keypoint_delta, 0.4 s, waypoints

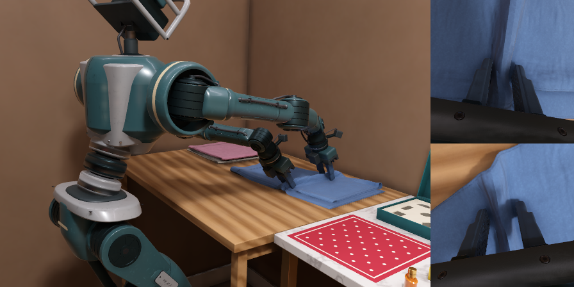R 410 447 1449, 36 90 24, 54 1 -84, 34. L 254 447 1348, 52 78 34, 55 0 -84, 26. Base. Camera 1227, 0 23 97, 100 -2 0

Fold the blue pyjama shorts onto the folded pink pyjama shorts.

R501505499500500498496500506 L501504502502503490492502505 B500500500
